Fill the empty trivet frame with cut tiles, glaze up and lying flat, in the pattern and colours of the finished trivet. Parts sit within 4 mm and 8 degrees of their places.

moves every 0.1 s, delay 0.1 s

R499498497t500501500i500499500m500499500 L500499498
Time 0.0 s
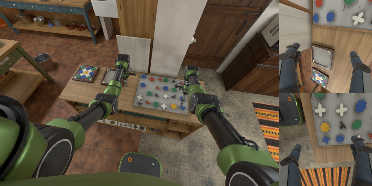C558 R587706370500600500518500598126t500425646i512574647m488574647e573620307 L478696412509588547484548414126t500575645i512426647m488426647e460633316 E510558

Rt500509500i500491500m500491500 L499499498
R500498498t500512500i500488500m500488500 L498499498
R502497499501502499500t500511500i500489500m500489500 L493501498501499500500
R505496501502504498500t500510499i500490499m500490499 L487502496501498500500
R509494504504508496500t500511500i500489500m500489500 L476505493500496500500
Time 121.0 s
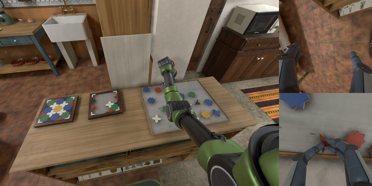C547 R556668426499600499408498462007t500488644i512512646m488513646e545623334 L371716240456590504589544491126t500575645i512426647m488426646e466660231 E488547

R480482489500492500500
R466488484500486500500
R448493482500479500500
R433496482500472500500
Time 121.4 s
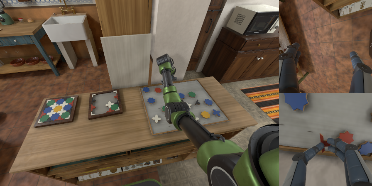C547 R550661423499600499411499455007t500488644i512512646m488513646e543625332 L371716240456590504589544491126t500575645i512426647m488426646e466660231 E488547

R422498483500468500500
R417499485500466501500
R415499487500465501500
R414499488500464501500
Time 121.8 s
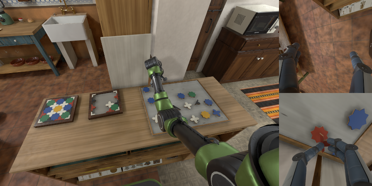C547 R527661418499600499431499428007t500488644i512512646m488513646e534631326 L371716240456590504589544491126t500575645i512426647m488426646e466660231 E488547

R413499490500465500500t500508497i500493497
R413499492500465500500t500509496i500492497
R413499493500465501500
R413499493500466501500t500511496i500491497m500491497
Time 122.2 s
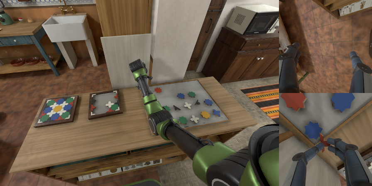C547 R498661415500600498465498406007t500488644i512512646m488513646e523630323 L371716240456590504589544491126t500575645i512426647m488426646e466660231 E488547

R415499493500467501500t500512495i500490496m500489496
R420499493501469501500i500489496
R431499495501474501500i500490496
R445500497501479501500
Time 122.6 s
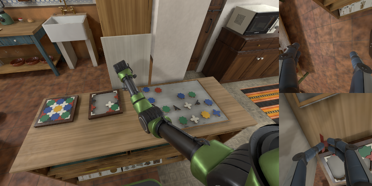C547 R469661413501600498503498400007t500488645i512512647m488513646e512623323 L371716240456590504589544491126t500575645i512426647m488426646e466660231 E488547

R464499500500487501500
R480499502500492501500
R491499502t500511495i500491496m500490496
Rt500507497i500494497m500493497
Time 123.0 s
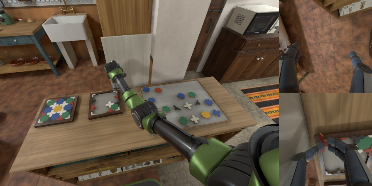C547 R455661413501600498522498402007t500488645i512512647m488513646e505616325 L372716240456590504589544491126t500575645i512426647m488426646e466660231 E488547

hold
R501499499
hold
Rt500508497i500493498
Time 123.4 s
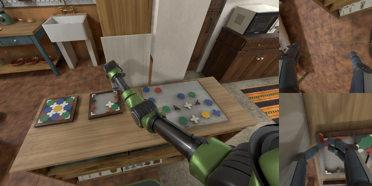C547 R453661413501600498523498403007t500488645i512512646m488513646e505615325 L371716240456590504589544491126t500575645i512426647m488426646e466660231 E488547

hold
hold
hold
hold
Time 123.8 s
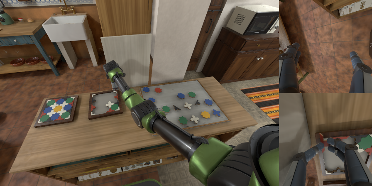C547 R453661413501600498523498403007t500488645i512512647m488513646e505615325 L371716240456590504589544491126t500575645i512426647m488426646e466660231 E488547

R502499499
hold
R502499500
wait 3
B500501500
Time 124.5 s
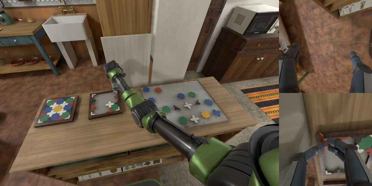C547 R454661413500600498523498403007t500488645i512512647m488513646e505615325 L371716240456590504589544491126t500575645i512426647m488426646e466660231 E488547

Rt500507498i500494498m500494498 B500509499
B500522499
Rt500507497 B500537498
Ri500495498 B499547498
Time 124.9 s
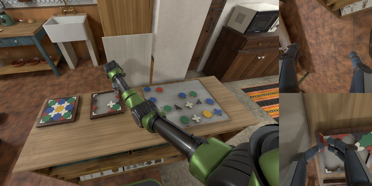C547 R454656411500600498525498403007t500488645i512512647m488513646e507610324 L375710236455589503589545493126t500575645i512426647m488426646e471655230 E488547

Rt500506497 B499552498
Rm500495498 B500550498
R503499499 B500542498
Rm500494498 B500528498
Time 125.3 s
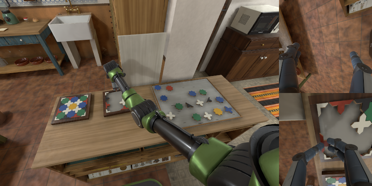C547 R455656410501600498524498403007t500488645i512512647m488513646e510611323 L374712237456590504589544492126t500575645i512426647m488426646e472656229 E488547

B500512499
hold
hold
hold
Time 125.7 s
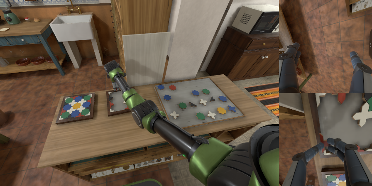C548 R454656408500600498523498403007t500488645i512512647m488513646e505610320 L372710236456590504589544491126t500575645i512426647m488426646e467655226 E488547

hold
hold
hold
hold
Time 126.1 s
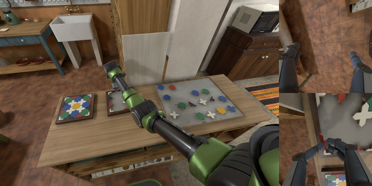C548 R452656408501600498523498403007t500488645i512512647m488513646e504610320 L370710235456590504589544491126t500575645i512426647m488426646e465655226 E488547

hold
R501507498
R499514497500499500500
R499517497
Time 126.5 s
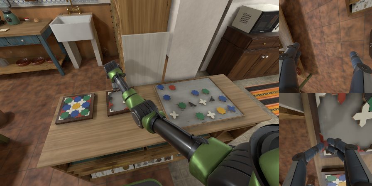C548 R452657408500600498523498403007t500488645i512512647m488513646e504610320 L370710235456590504589544491126t500575645i512426647m488426646e465655226 E488547

R500514498
R501510499
R501508499
R501505499
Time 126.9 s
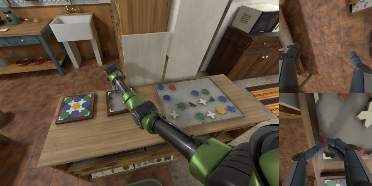C548 R452662407501600498524498403007t500488645i512512647m488513646e504611319 L370710235456590504589544491126t500575645i512426647m488426646e465655226 E488547

R501503499
hold
hold
hold
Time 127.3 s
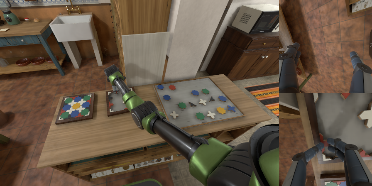C548 R452663407501600498524498403007t500488645i512512647m488513646e504611319 L370710235456590504589544491126t500575645i512426647m488426646e465655226 E488547

hold
Rt500504498i500497498m500496498
Rt500499500i500501499m500500499
Rt500496501i500503500m500503500
Rt500496501i500504501
Ri500503501
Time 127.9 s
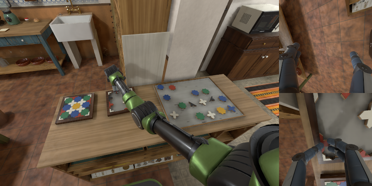C548 R452663407501600498524498403009t500486645i512513646m488513646e504611319 L370710235456590504589544491126t500575645i512426647m488426646e465655226 E488547

hold
R501497499
R501494499t500498500i500501500m500502500
R503491499
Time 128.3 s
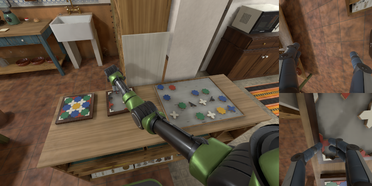C548 R452663407501600498524498403015t500483645i512515647m488515646e504611319 L370710235456590504589544491126t500575645i512426647m488426646e465655226 E488547

R508489498500501500500t500499500i500501500
R521487495500502500500
R536487492500504500500
R556488488500507500500
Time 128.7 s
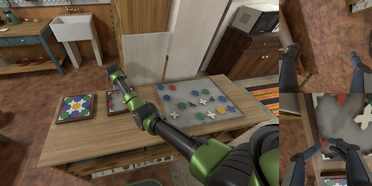C548 R456659407501600498523498403017t500482645i512516647m488517646e505613319 L370710235456590504589544491126t500575645i512426647m488426646e465655226 E488547

R573492484500510500500
R585495481499512500500
R591498479499514500500
R594499479499515500500
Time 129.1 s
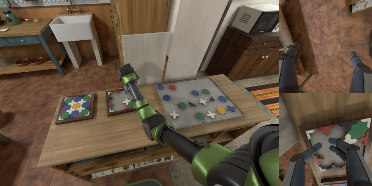C548 R479657402500600499512499401017t500482645i512516647m488517646e516627313 L370710235456590504589544491126t500575645i512426647m488426646e465655226 E488547

R595500478499516499500
R595499478499517499500
R595499478499517499500
R595500479500518500500
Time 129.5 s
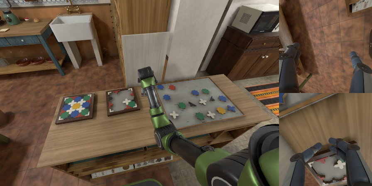C548 R510656395499600498493498400017t500482645i512516647m488517646e530638306 L370710235456590504589544491126t500575645i512426647m488426646e465655226 E488547

R595500479500519500500
R596500479500520499500
R595500479499520499500
R595500479499521499500
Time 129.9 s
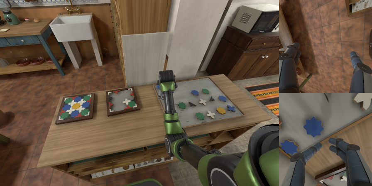C548 R541656389499600499472499404017t500482645i512516647m488517646e543645299 L370710235456590504589544491126t500575645i512426647m488426646e465655226 E488547

R594500479499521499500
R592501479500521499500
R587502480500520499500
R575503483500517499500
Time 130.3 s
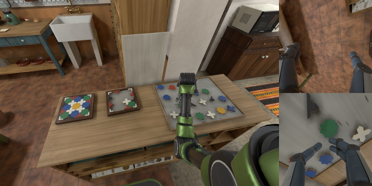C548 R572657382499600499450498413017t500482645i512516647m488517646e553647296 L370710235456590504589544491126t500575645i512426647m488426646e465655226 E488547

R560503486500514499500
R539503491500509499500
R522501494500506500500
R510500497
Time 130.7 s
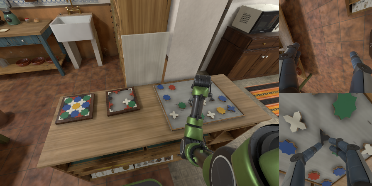C548 R591658378499600499438498422017t500482645i512516647m488517646e560647294 L370710236456590504589544491126t500575645i512426647m488426646e464655226 E488547

hold
hold
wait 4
R498500499
hold
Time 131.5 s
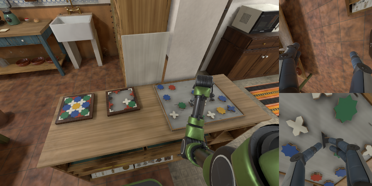C548 R593658378498600499436498423017t500482645i512516647m488517646e561647294 L370710236456590504589544491126t500575645i512426647m488426646e464655226 E488547

hold
R499499499
hold
hold
R499506498500500499500
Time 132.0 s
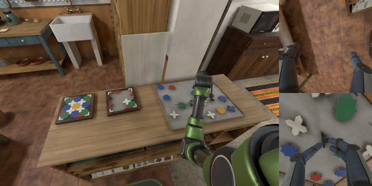C548 R592658378498600499436498423017t500482645i512516647m488517646e561647294 L370710236456590504589544491126t500575645i512426647m488426646e464655226 E488547

R498513497
R498516497
R499513498
R500507499
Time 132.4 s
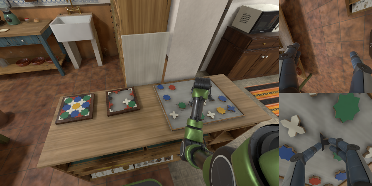C548 R592662377499600498436498423017t500482645i512516647m488517646e560648292 L370710235456590504589544491126t500575645i512426647m488426646e464655226 E488547

R500503499t500504500i500495500m500497500
R500501499t500505500m500496500
Rt500505500i500495500m500496500
Rt500499500m500496500
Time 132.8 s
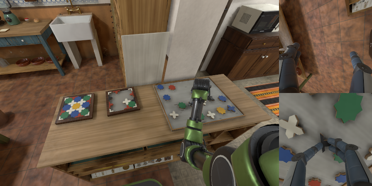C548 R592664377499600499436498423012t500485646i512514647m488514646e560648291 L370710236456590504589544491126t500575645i512426647m488426646e464655226 E488547

Rt500508497i500493497m500495498
Rt500514493i500488495m500491496
R500499500t500515494m500491496
R500492500t500510496i500491496m500493497
R499483499
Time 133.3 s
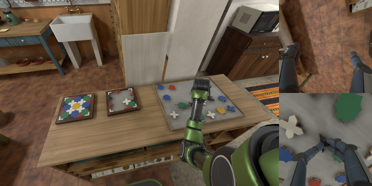C548 R592664377499600499436498423007t500488644i512512647m488513646e560648291 L370710236456590504589544491126t500575645i512426647m488426646e465655227 E488547

R496478500t500509497i500492497m500494498
R491478501500498500500t500508497
R478483505500494500500
R462488509500490500500m500495498
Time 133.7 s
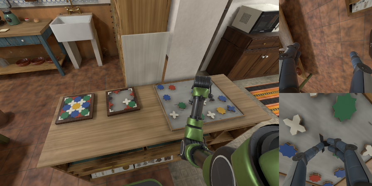C548 R591658377499600499437499423007t500488645i512512647m488513646e560647294 L370710235456590504589544491126t500575645i512426647m488426646e464655226 E488547

R442492515500485500500
R427496519500482500500t500507497i500493497
R415498522500479500500
R410499523500478501500
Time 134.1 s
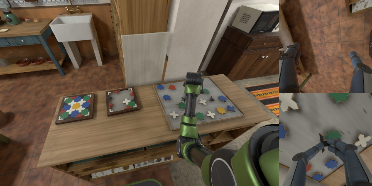C548 R574655382500600498449499414007t500488645i512512647m488513646e555646296 L370710236456590504589544491126t500575645i512426647m488426646e464655226 E488547

R408499524500477501500
R407500524500478501500t500509496i500491496m500494497
R407499524500478501500t500510496i500490496m500493497
R407499523500479501500
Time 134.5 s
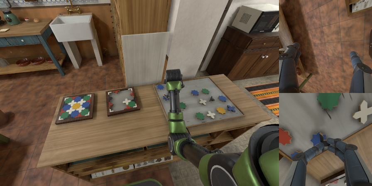C548 R545655390500600498472498404007t500488645i512512647m488513646e545644301 L370710235456590504589544491126t500575645i512426647m488426646e465655226 E488547

R407499523501480501500t500511495m500492497
R407499523501481501500
R407499524501482501500
R408499524501482501500
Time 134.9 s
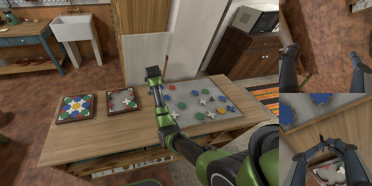C548 R514655398501600498495498400007t500488645i512512647m488513646e533638307 L370710235456590504589544491126t500575645i512426647m488426646e465655226 E488547

R410501523501483501500
R415503522501485501500
R427504519501488501500
R442505515501490501500
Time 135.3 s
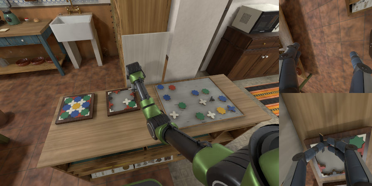C548 R483656406501600498515497401007t500488645i512512647m488513646e520627315 L370710235456590504589544491126t500575645i512426647m488426646e465655226 E488547

R462504510
R479503506
hold
Rt500507497i500493497m500495498
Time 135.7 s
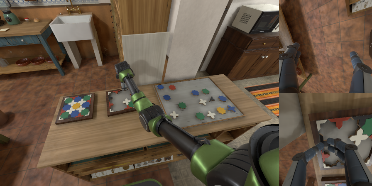C548 R468658410501600498524498403007t500488645i512512647m488513646e512617319 L370710235456590504589544491126t500575645i512426647m488426646e465655226 E488547

hold
R501499500500499500500
hold
hold
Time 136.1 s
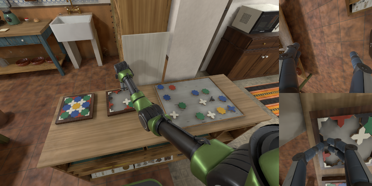C548 R467658411501600498524498403007t500488645i512512647m488513646e512617320 L370710235456590504589544491126t500575645i512426647m488426646e465655226 E488547

hold
hold
hold
R502499499
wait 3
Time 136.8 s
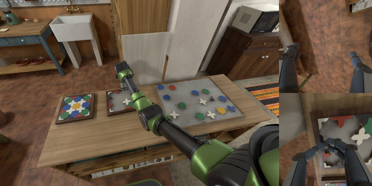C548 R467658411501600498525498403007t500488645i512512647m488513646e512617320 L370710235456590504589544491126t500575645i512426647m488426646e465655226 E488547

R502503500
R502506501501501500500
R502509501
R502509500
R501508500
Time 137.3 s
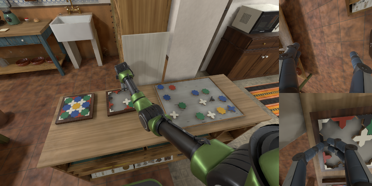C548 R467660411501600499524499403007t500488645i512512647m488513646e512617320 L370710235456590504589544491126t500575645i512426647m488426646e465655226 E488547

R501507499
R501505499
R501503499
hold
